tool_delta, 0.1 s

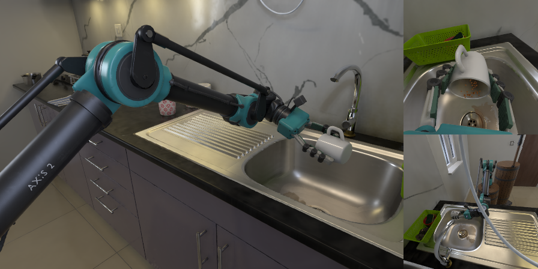R 344 349 637, 65 35 -67, -76 35 -55, 64. Camera 441, -2 41 91, 100 5 0

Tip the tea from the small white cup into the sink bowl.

R498505505488488506490
